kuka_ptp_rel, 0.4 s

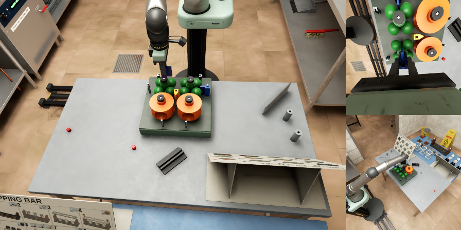R joints 30 47 37 68 -27 73 96, 667 -109 221, 0 1 -100, 100 0 0, 21. Torso joints 579. Base. Camera 1370 47 912, -56 -11 -82, -10 99 -7

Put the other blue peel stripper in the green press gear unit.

PTP_REL {A1 5.10, A2 3.63, A3 -1.21, A4 -2.22, A5 -1.07, A6 -1.51, A7 -6.60}
GRIP(11.1)
SET_torso({t1 1.0})
